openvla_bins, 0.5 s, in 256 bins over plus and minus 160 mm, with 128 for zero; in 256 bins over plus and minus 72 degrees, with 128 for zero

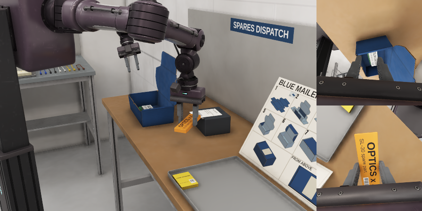R 102 53 1208, 3 94 34, -90 -12 42, 41. L -124 -185 1756, 24 97 -11, 97 -24 -2, 34. Base. Camera 1447, -3 -94 -34

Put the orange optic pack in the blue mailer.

79 100 211 126 82 111 75 128 128 128 128 128 128 79 128 128 128
